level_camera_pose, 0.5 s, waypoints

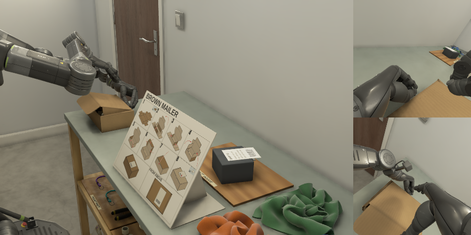R -339 570 1729, -1 100 0, 86 0 51, 96, tips 15 -22 118, 21 115 120, 4 116 119, -13 117 116, -27 110 98. L -221 689 1767, 11 61 -78, -99 0 -13, 0, tips 14 -42 124, 22 -52 126, 4 -50 125, -13 -51 122, -28 -53 109. Base. Camera 1571, 0 39 92, 100 1 0
R415642682499600500586500551096t500500500i500500500m500500500r500500500l500500500 L445672692511561422401500487000t500500500i500500500m500500500r500500500l500500500 B500500500

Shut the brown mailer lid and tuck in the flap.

R408645679512599507585487551096t500511506i500480505m500487506r500487506l500486508 L445672692510562422401500487000t501497500i500503499m500501499
